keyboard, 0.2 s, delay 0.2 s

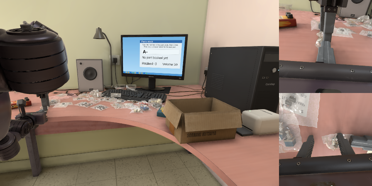R -509 304 805, 0 100 1, 35 1 -94, 53. L -496 309 739, -16 7 98, 99 -1 16, 0. Camera 321, 0 26 96, 100 -1 0

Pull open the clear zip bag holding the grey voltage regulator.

-
